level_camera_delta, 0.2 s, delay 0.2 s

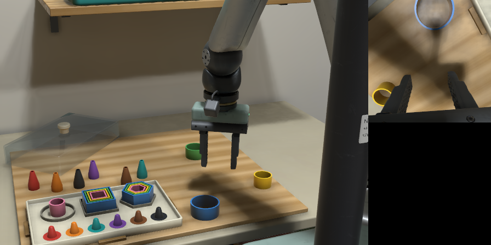R 71 455 998, -1 100 0, -98 -1 18, 50. Base. Camera 537, 0 35 94, 100 0 0

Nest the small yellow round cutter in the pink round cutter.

R582515526500500499500
